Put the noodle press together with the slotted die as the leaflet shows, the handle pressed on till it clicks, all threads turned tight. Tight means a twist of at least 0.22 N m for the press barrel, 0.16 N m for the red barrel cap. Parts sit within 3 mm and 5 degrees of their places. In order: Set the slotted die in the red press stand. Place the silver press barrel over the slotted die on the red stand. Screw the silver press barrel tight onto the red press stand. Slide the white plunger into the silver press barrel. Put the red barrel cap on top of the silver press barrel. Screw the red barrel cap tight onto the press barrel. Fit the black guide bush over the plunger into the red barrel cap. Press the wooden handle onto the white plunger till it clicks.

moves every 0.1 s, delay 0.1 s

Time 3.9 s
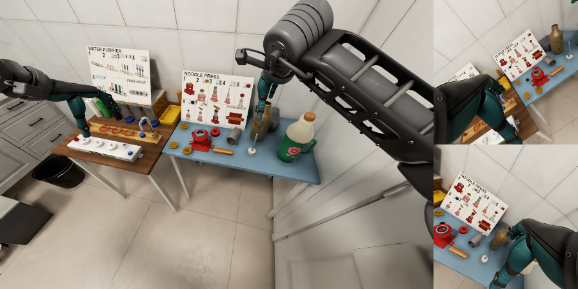C550 R535570343500600500527500596096t515488623i521606624m504606625r487607622e584552254 L416575331501600499474500404096t515512623i521394624m504394625r487393622e357557240 E515550

hold
R500499500 L500499500
R500496500e500496500 L500496500e500496500
R500491500e500491500 L500492500e500492500
R500487500e500487500 L500487500e500487500
R500484500e500483500 L500484500e500484500
R500480500e500480500 L500480500e500480500
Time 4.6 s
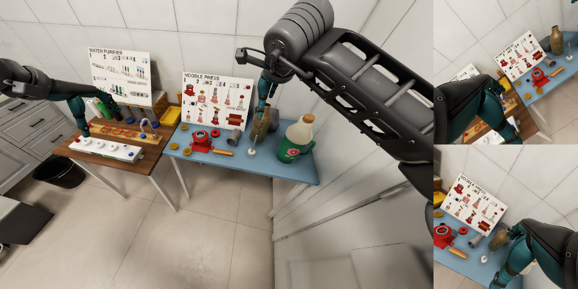C550 R533565343500600500527500596096t515488623i521606624m504606625r487607622e581548254 L413571331501600499473500404096t515512623i521394624m504394625r487393622e354553240 E515550

R500476500e499478500 L500476500e501476500
R500475500e498478500 L500475500e501475499
R500478500e499479500 L500478500e501478500
R500480500e500480500 L500480500e500480500
R500479500e500480500 L500479500e500479500
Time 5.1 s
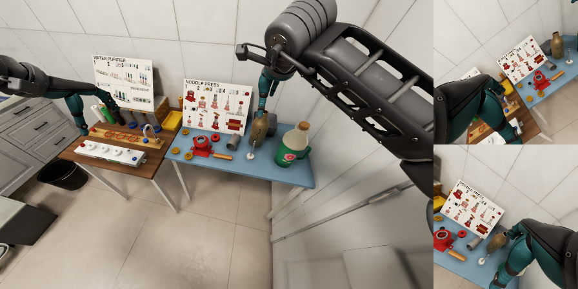C550 R533562344500600500528500596096t515488623i521606624m504606625r487607622e581545255 L414567332501600499473500404096t515512623i521394624m504394625r487393622e355550242 E515550

R500480500e500480500 L500480500e500480500
R500482500e500481500 L500481500e500481500
R500482500e500481500 L500482500e500482500
R500481500e500481500 L500481500e500481500
R500481500e500481500 L500481501e500481500
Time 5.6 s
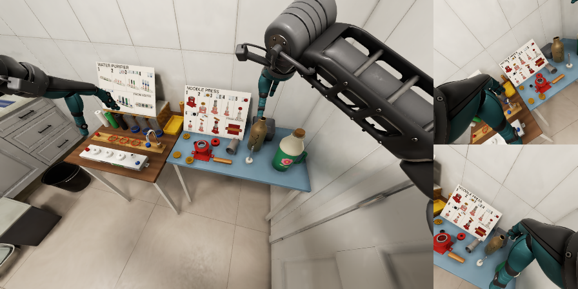C550 R538561344500600500527500596096t515488623i521606624m504606625r487607622e587544255 L419566332501600499474500404096t515512623i521394624m504394625r487393622e360548240 E515550

R500481500e500481500 L500481500e500481500
R500480500e500481500 L500480500e500481500
R500480500e500481500 L500480500e500480500
R500481500e500481500 L500481500e500480500
R500481500e500480500 L500481500e500480500
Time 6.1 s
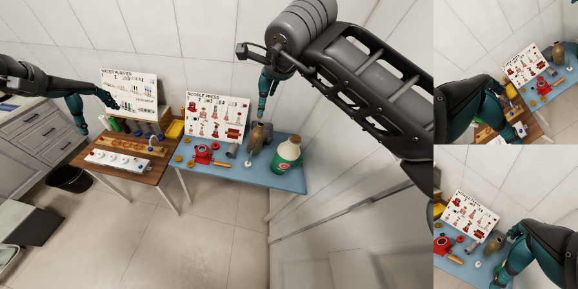C549 R534560346500600500527500596096t515488623i521606624m504606625r487607622e582543257 L415565334501600499474500404096t515512623i521394624m504394625r487393622e356547243 E515550

R500481500e500480500 L500480500e500481500
R500482500e501481500 L500482500e499482500
R500480500e501480500 L500481500e499481500
R500478500e500478500 L500478500e500479500
R500479500e500479500 L500479500e500479500
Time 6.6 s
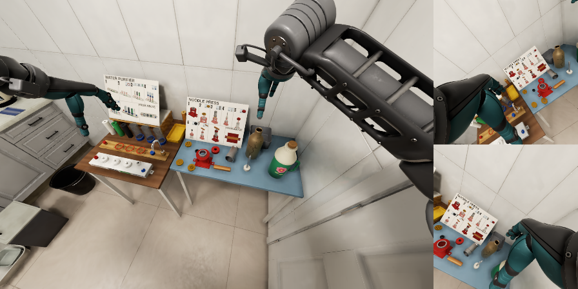C550 R535561345500600500527500596096t515488623i521606624m504606625r487607622e585544256 L416567332501600499474500403096t515512623i521394624m504394625r487393622e358549241 E515550

R500480500e500480500 L500480500e500479500
R500479500e500479500 L500479500e500479500
R500477500e500478500 L500477500e500478500
R500477500e500478500 L500477500e500478500
R500479500e500478500 L500478500e500478500
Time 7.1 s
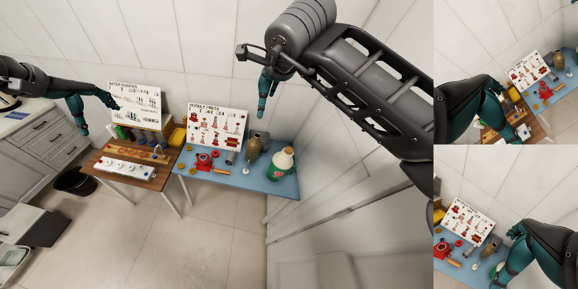C549 R535562345500600500527500596096t515488623i521606624m504606625r487607622e584545256 L415568333501600499474500403096t515512623i521394624m504394625r487393622e357550241 E515550

R500480500e500479500 L500480500e500479500
R500479500e500479500 L500479500e500479500
R500479500e500479500 L500479500e500479500
R500480500e500480500 L500480500e500480500
R500483500e501482500 L500484500e499483500
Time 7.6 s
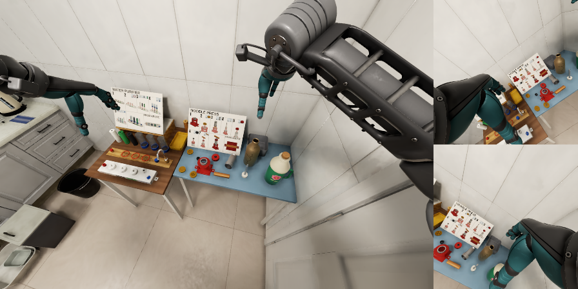C550 R535563345500600500528500596096t515488623i521606624m504606625r487607622e584546256 L416568333501600499473500404096t515512623i521394624m504394625r487393622e357550242 E515550

R500487500e502484500 L500487500e498488501
R500492500e502489500 L500491500
R500496500
hold
hold
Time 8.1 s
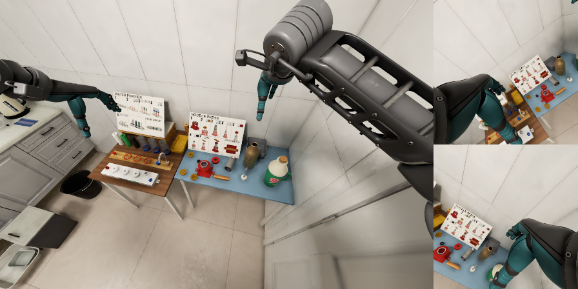C550 R533562348500600500527500596096t515488623i521606624m504606625r487607622e583544260 L414567336501600499474500403096t515512623i521394624m504394625r487393622e355549245 E515550

hold
L500499500
hold
R500500500
R498502500500500502500
R494505499499500506500
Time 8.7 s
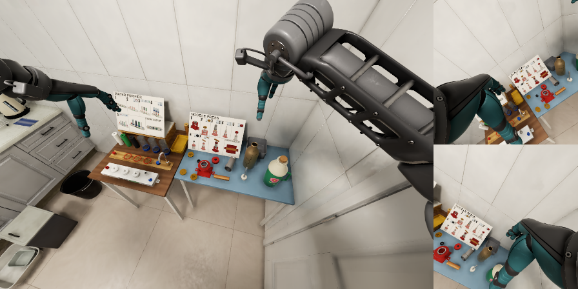C550 R533561348500600500527500596096t515488623i521606624m504606625r487607622e583543260 L414566336501600499474500403096t515512623i521394624m504394625r487393622e355548245 E515550

R491509498499500510500e506504499
R487512497498500513500e508505498
R484514495497500516500e510507497
R480515494496501520500e512511497
R477515491495502524500e514512496
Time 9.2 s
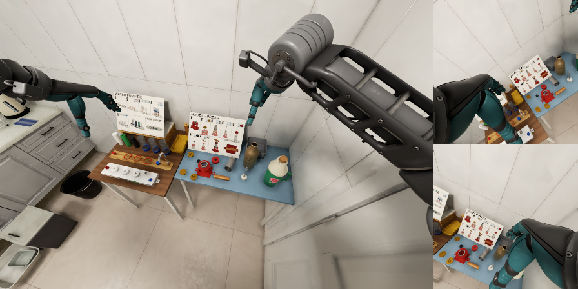C550 R526567347478597496526510596096t515488623i521606624m504606625r487607622e586546259 L414566336501600499474500403096t515512623i521394624m504394625r487393622e356549245 E515550

R475514488493503528500e516513495
R473512486490505532500e517515494
R473509484487507535500e518517493
R500499500500500500500
hold
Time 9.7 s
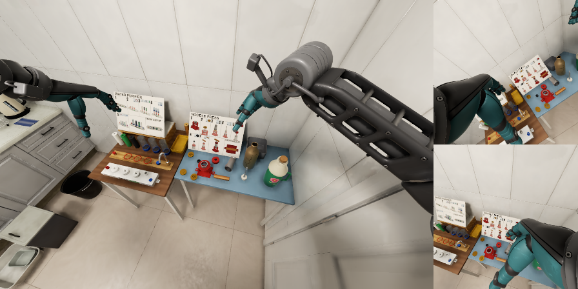C550 R517571343450586491524524594096t515488623i521606624m504606625r487607622e592551257 L414567336501600499474500403096t515512623i521394624m504394625r487393622e355549245 E515550

hold
R501500500500500500500
hold
hold
R500501500500500501500
R498501499499501504500
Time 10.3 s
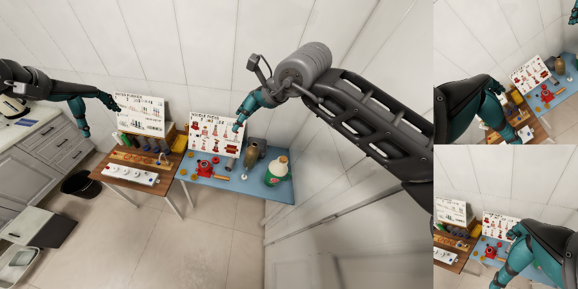C550 R516571343450586491524524594096t515488623i521606624m504606625r487607622e592551257 L414566336501600499474500403096t515512623i521394624m504394625r487393622e356549245 E515550

R495503496497502508500e504504499
R493504494495503512500e507505497
R494505492493504516500e510509496
R503499500500500499500
hold
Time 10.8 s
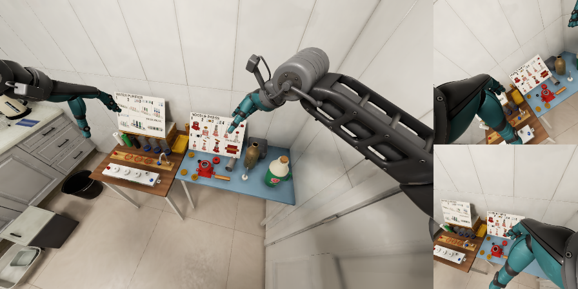C550 R513572341444582489523528593096t515488623i521606624m504606625r487607622e592552257 L414567336500600499474500403096t515512623i521394624m504394625r487393622e356549245 E515550

R503499500
hold
hold
R499500501
R495500501
R492500501
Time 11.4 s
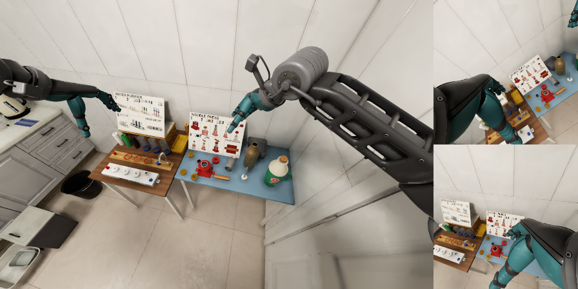C550 R513572341444582489523528593096t515488623i521606624m504606625r487607622e592552258 L414566336501600499474500403096t515512623i521394624m504394625r487393622e356548245 E515550

R492500501
hold
hold
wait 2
B501500501
B504500507
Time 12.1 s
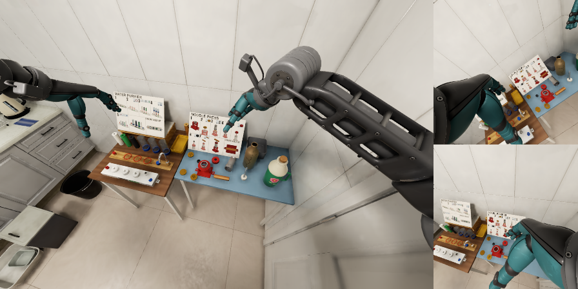C550 R510572342444582489523528593096t515488623i521606624m504606625r487607622e590552259 L414566336501600499474500403096t515512623i521394624m504394625r487393622e355549245 E515550

B508500516
B514501525
B519501534
B525499543
B529498551
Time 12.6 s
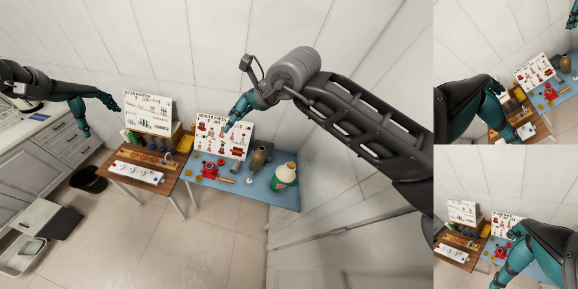C550 R509576339444582489523528593096t515488623i521606624m504606625r487607622e589555256 L413570333501600499474500403096t515512623i521394624m504394625r487393622e354552243 E515550

B534498559
B538497565
B542494571
B545490575
B548487579
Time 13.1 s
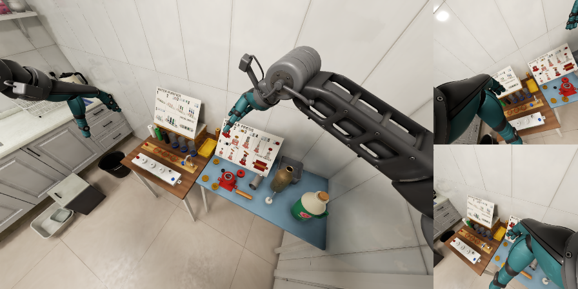C550 R507575342445582488521528594096t515488623i521606624m504606625r487607622e589554261 L412569334501600500476500403096t515512623i521394624m504394625r487393622e355552241 E515550

B549485582
B549481584
B548478584
B546475583
B543473581
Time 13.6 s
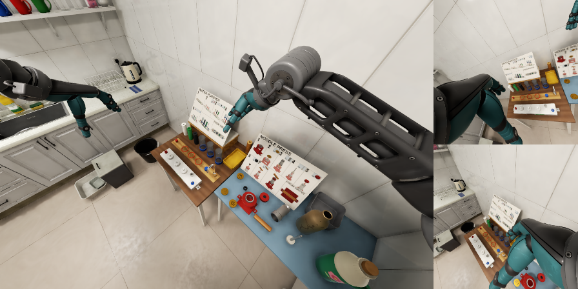C549 R510576340445582487520528594096t515488623i521606624m504606625r487607622e592555260 L415571332501600500477500403096t515512623i521394624m504394625r487393622e359553239 E515550

B540472579
B536472575
B531472570
B526473564
B522475557
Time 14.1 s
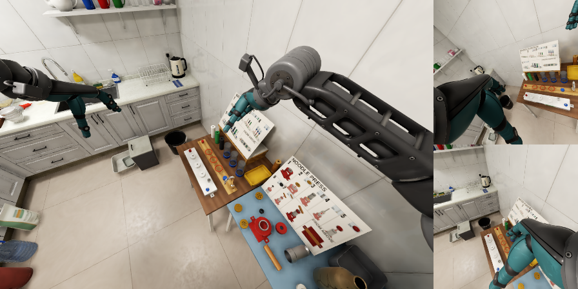C550 R512578337445582488521528594096t515488623i521606624m504606625r487607622e593557256 L417572330501600500476500403096t515512623i521394624m504394625r487393622e359555237 E515550

B518478550
B514481542
B511485533
B508489524
B504493515
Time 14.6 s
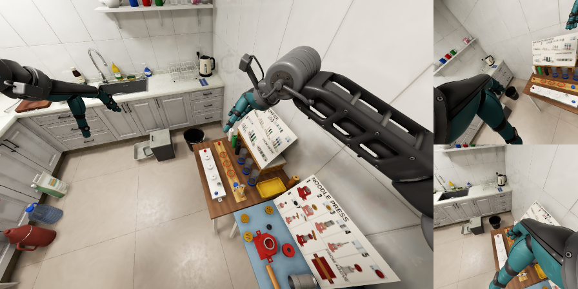C550 R511576337444582489523528593096t515488623i521606624m504606625r487607622e591556253 L415571331501600499474500403096t515512623i521394624m504394625r487393622e356553240 E515550

hold
hold
hold
hold
hold
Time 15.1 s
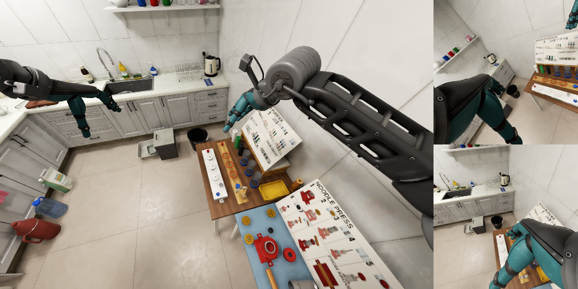C550 R511576336444582490524528593096t515488623i521606624m504606625r487607622e591556252 L416570331501600499473500404096t515512623i521394624m504394625r487393622e356553240 E515550

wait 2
R498501499499500502500
R495502497498501506500
R492502494496502511500e507505497
R490502492494503515500e509505496
R488501491491504518500e510507495
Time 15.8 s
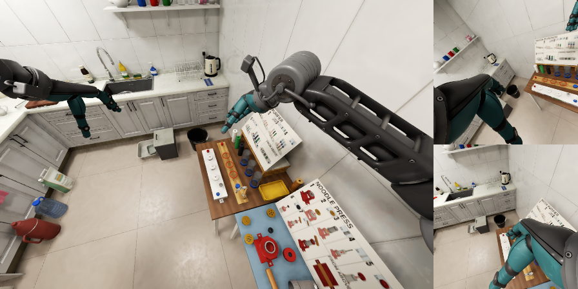C550 R509576335437577488523533592096t515488623i521606624m504606625r487607622e592557252 L416570331501600499473500404096t515512623i521394624m504394625r487393622e356553240 E515550

R487502489489506522500e512512495
R486500487486507526500e514514493
R487497485483509529500e516514491
R489493486480510532500e517516490
R493490487476512535500e519517487
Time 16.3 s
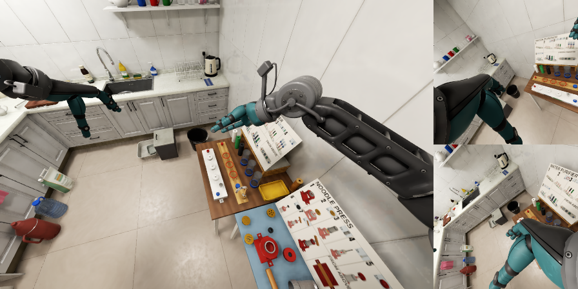C550 R501575328410541484513559579096t515488623i521606624m504606625r487607622e598563248 L416570331501600499473500404096t515512623i521394624m504394625r487393622e356553240 E515550

R498489489472514537500e520518485
R505488492468515538500e519520485
R511488496465517539500e520519483
R519493501461518540500e520520480
R526499504458518541500e520522477
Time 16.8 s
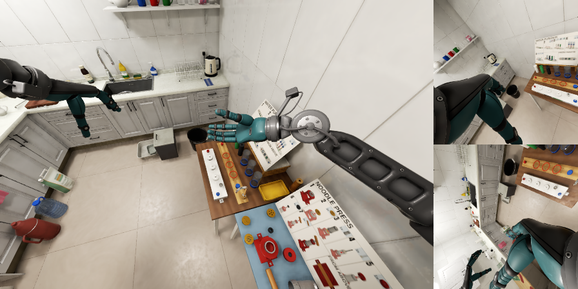C550 R501566324405471509477589539096t515488623i521606624m504606625r487607622e609572240 L416570331501600500473500404096t515512623i521394624m504394625r487393622e356553240 E515550

R533506508455519541500e519520476
R538517509453519540500e518518475
R541528508451520540500
R543538505450521539500
R542549499450521538500
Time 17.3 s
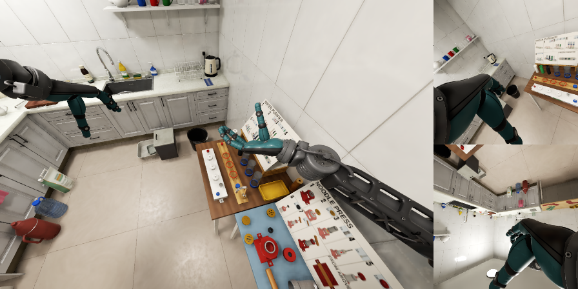C550 R520571330455451575420560491096t515488623i521606624m504606625r487607622e619582227 L416570331501600499473500404096t515512623i521394624m504394625r487393622e356553241 E515550

R541559492450521536500
R537565484450521534500
R532567475451522532500e511507472
R527567466453522529500e509508472
R521566458455522526500
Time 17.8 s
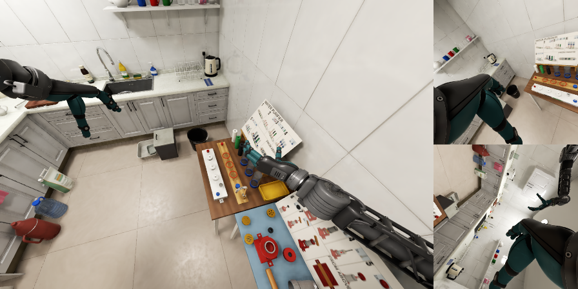C550 R543604325504524597401491507096t515488623i521606624m504606625r487607622e626587212 L416570331501600499473500404096t515512623i521394624m504394625r487393622e356553240 E515550

R517560453457521522500
R512554449460520519500
R508546447463519516500
R505539448467517514500
R503531452471515511500
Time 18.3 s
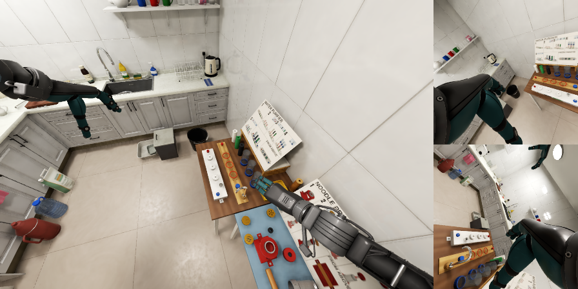C550 R551638298510587549421477557096t515488623i521606624m504606625r487607622e629589199 L416571331501600499473500404096t515512623i521394624m504394625r487393622e356553241 E515550

R501525456474513509500
R500518462479510507500
R500513470483508504500
R500509479488505503500
R499504488493503502500
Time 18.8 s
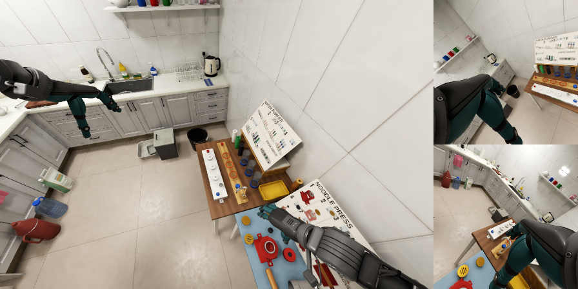C550 R551651274502600506439496579096t515488623i521606624m504606625r487607622e630588192 L416571331501600499473500404096t515512623i521394624m504394625r487393622e356553241 E515550

hold
R500500499
hold
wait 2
Ri501500500r500494501
Ri502500500m501500500r500467498
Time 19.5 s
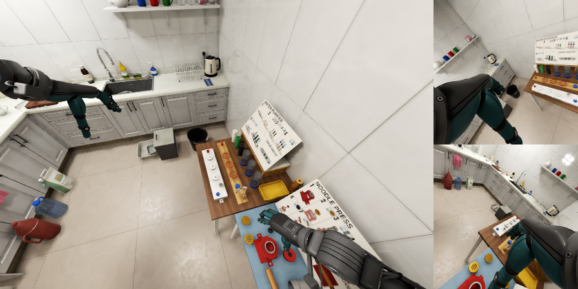C550 R551652271500600500441500581096t515488623i521606624m504606625r487607622e631588191 L416571331501600499473500404096t515512623i521394624m504394625r487393622e356553241 E515550

Ri502500500m502500500r502438474
Rr502445453
Rr504470450
Rr501493473
hold
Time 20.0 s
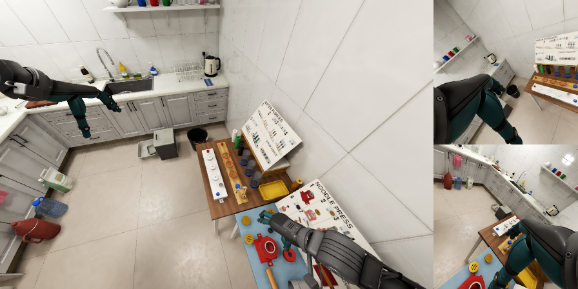C550 R551652271500600500441500581096t515488623i523606624m506606625r490541579e631588191 L416571331501600499473500404096t515512623i521394624m504394625r487393622e356553241 E515550

Rr500500495
E495501
E476504
E448509
E414515
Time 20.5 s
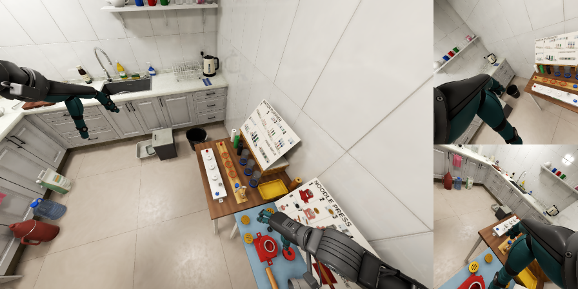C550 R551652272500600500440500580096t515488623i523606624m506606625r490540566e631588192 L415571330501600499474500403096t515512623i521394624m504394625r487393622e356553239 E514550

E384520
E361525
E348527
E345527
E353526
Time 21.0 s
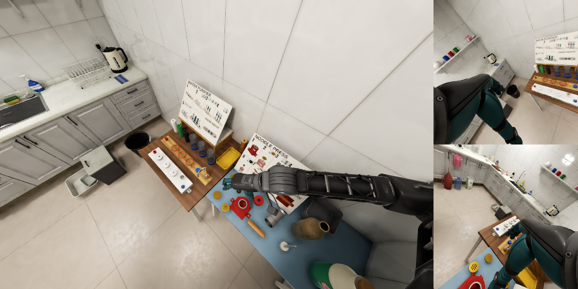C555 R520649296500600500408500538096t515488623i523606624m506606625r490540566e629585269 L373567277501600500527500404096t515512623i521394624m504394625r487393622e369550169 E480556

E372523
E399518
E434512
hold
hold
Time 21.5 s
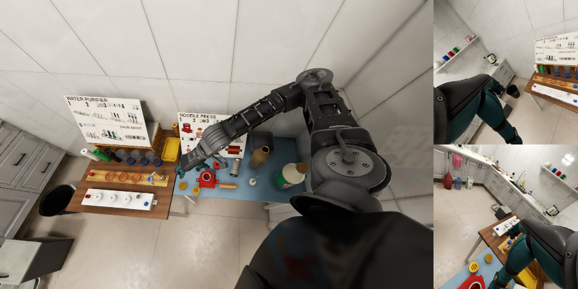C562 R480648297500600500405500470096t515488623i523606624m506606625r490540566e581584347 L380567188501600500583500444096t515512623i521394624m504394625r487393622e447549102 E443563

hold
hold
hold
hold
R499502500500499500500t500501500i501499500m500499500 L501501501500501500500
R498508499500494500500t500512501i501485501m500488500 L506506506500504500500
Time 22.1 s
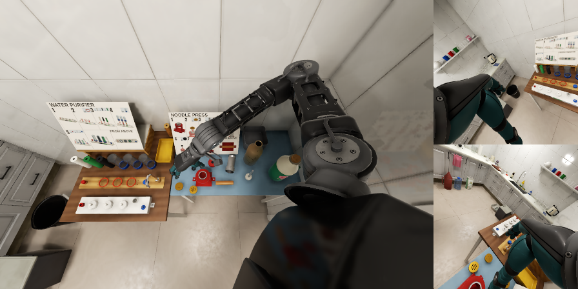C563 R475648295500600500407500462096t515488623i523606624m506606625r490540566e572584353 L384567178501600500587500451096t515512623i521394624m504394625r487393622e458549098 E440563

R497516498500486500500i500485501 L512512512500508500500
R495527496500477500500t500514501i500487500m500488500 L518519518500513500500
R493536495500469500500t500509500 L523525523500517500500
R492542495500465500500t500505500i500497500m500495500 L525530525500519500500
R492544495500463500500t500503500m500495500 L526532526500519500500e487544506
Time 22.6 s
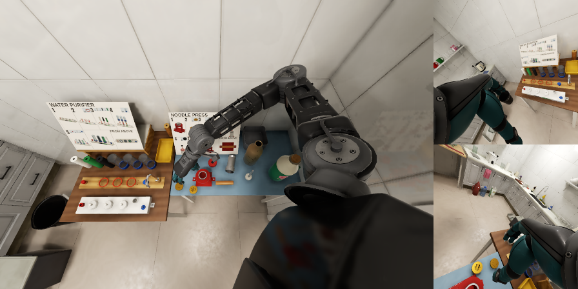C563 R472661293500600500428500431071t515504624i524588625m506592625r490540566e566588352 L393576186501600500574500433096t515512623i521394624m504394625r487393622e455558098 E440563

R492545495500462500500t500506500i500496500m500497500r500500499 L527535527500519500500e491537507
R492546494499461500500t500501500i500499500m500498500r500499500 L527537526500519500500e495529505
R492546495499460501500i500501500r500500501 L527539526500520500500
R493547495500460501500i500502500r500500501 L527541527500520500500
R494546496500461501500 L527542527500519499500
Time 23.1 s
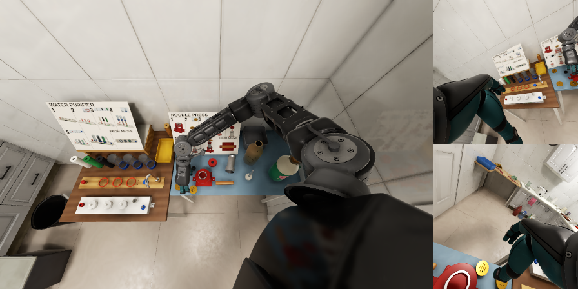C563 R468685291500600499490499400066t515507624i524587625m506588625r490540566e545601347 L407595200500600499546500411096t515512623i521394624m504394625r487393622e451576100 E440563

R495546497500461500500 L526543527501519499500
R496545499501463500500 L526544526501519500500
R498542499501466501500e462515467 L525544525500518500500
R500533500500475501500 L525545524500518500500
R500523501501484501500 L524546524501517500500
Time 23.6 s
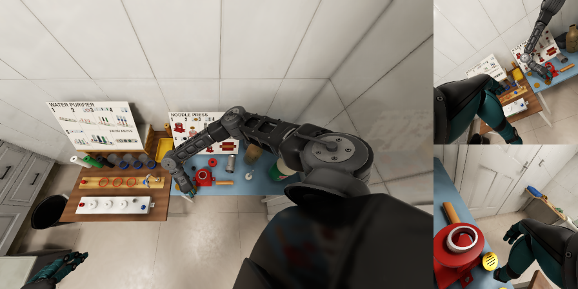C563 R467709289500600499553499415066t515507624i524587625m506588625r490540567e523614330 L421618214500600499513499401096t515512623i521394624m504394625r487393622e448591107 E440563

R500513501501492500500 L524547523501517500500
R500505500 L524546523500516500500
L521543522500515500500
L519540519500514500500
L516534515500512500500
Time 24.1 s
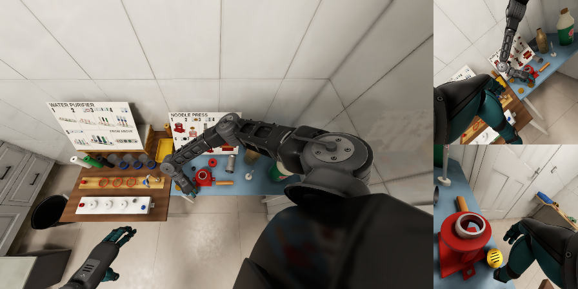C563 R467714290501600500562500421066t515507624i524587625m506588625r490540567e518616324 L433642226500600500484500401096t515512623i521394624m504394625r487393622e448608116 E440563

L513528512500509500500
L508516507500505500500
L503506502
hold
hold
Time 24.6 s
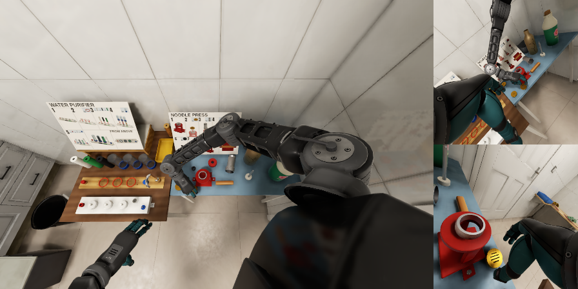C563 R467714289500600500562500421066t515507624i524587625m506588625r490540567e518616324 L437652231500600500473500404096t515512623i521394624m504394625r487393622e449615122 E440563

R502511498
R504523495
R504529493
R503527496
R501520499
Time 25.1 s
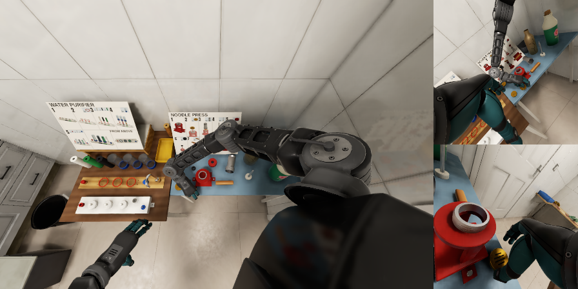C563 R468723288501600500562500421066t515507624i524587625m506588625r490540567e517620320 L437652230500600500473500404096t515512623i521394624m504394625r487393622e449615122 E440563

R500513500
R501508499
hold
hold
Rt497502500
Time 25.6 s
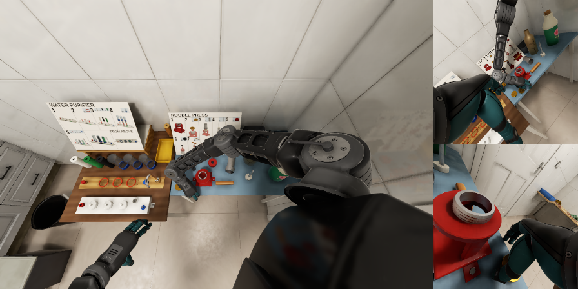C563 R468727288500600501562501421068t517505624i524587625m506588625r490540567e516623315 L437652231500600500473500404096t515512623i521394624m504394625r487393622e449615122 E440563

R501501500
R501496500
R500489499t497502500
R500479500t499501500e503489517
R500474501t501500500e504486520
R500477501e505488516
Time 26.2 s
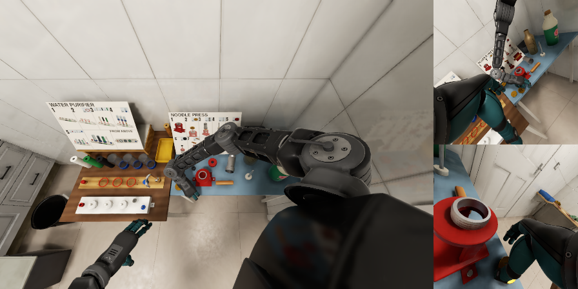C563 R468723287500600500562500421066t514507624i524587625m506588625r490540567e517621319 L437652230500600500473500404096t515512623i521394624m504394625r487393622e449615122 E440563

R500483500e504492511
R500491500e502495506
hold
hold
hold
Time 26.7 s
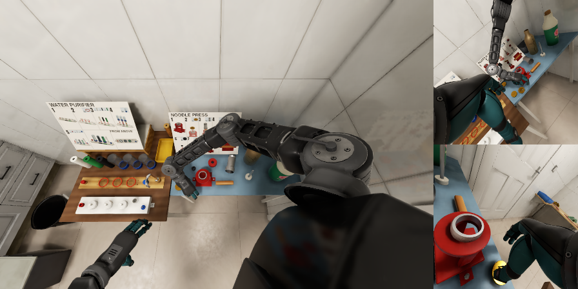C563 R468715288500600500562500421066t515507624i524587625m506588625r490540567e519616324 L437652230500600500473500404096t515512623i521394624m504394625r487393622e449615122 E440563

R497498499500506500500
R494496499500513500500
R491494499500522500500
R488493498500528500500
R486493498500531500500
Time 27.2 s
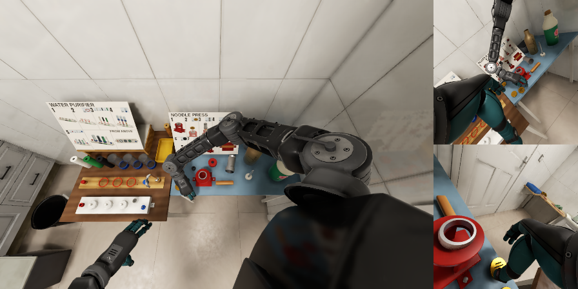C563 R465713287500600500541500409066t515507624i524587625m506588625r490540567e521617326 L437652231500600500473500404096t515512623i521394624m504394625r487393622e449615122 E440563

R487495498500529500500e514498510
R492502498500520500500
R496509499500510501500
R498509499
hold
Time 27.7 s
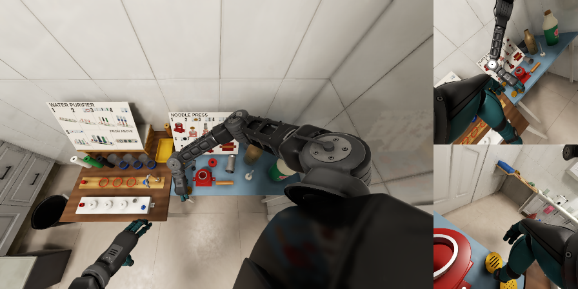C563 R460714286500600500506500400066t515507624i524587625m506588625r490540567e527617329 L437652230500600500473500404096t515512623i521394624m504394625r487393622e449615122 E440563

hold
hold
R500511501
R499522502
R499526500
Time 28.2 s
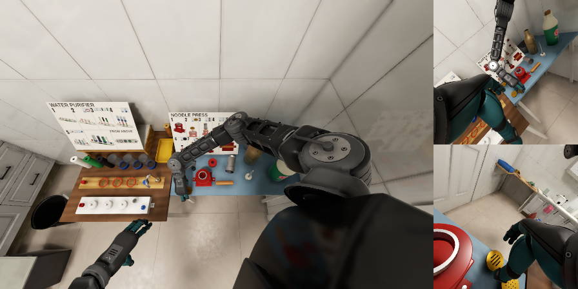C563 R460717287500600500506500400066t515507624i524587625m506588625r490540567e526619328 L437652231500600500473500404096t515512623i521394624m504394625r487393622e449615122 E440563

R498524500500500500500
R499519500
R499512500
R500506500
hold
